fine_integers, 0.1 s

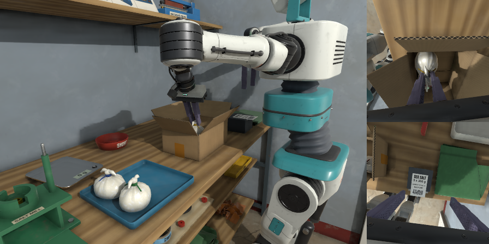R 360 -242 243, 1 0 -100, 13 -99 0, 128. L 360 215 144, 12 -42 -90, 96 27 0, 16. Base. Camera -202 899 400, 65 -71 -28, -74 -67 -3
36035,-24154,24259,31334,2115,83,12800,35985,21481,14360,16689,21919,-3854,1644,0,0,0

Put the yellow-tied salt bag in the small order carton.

36032,-24167,24280,31341,2113,83,12800,35984,21583,10560,17491,21380,-4039,49,-2,3,4
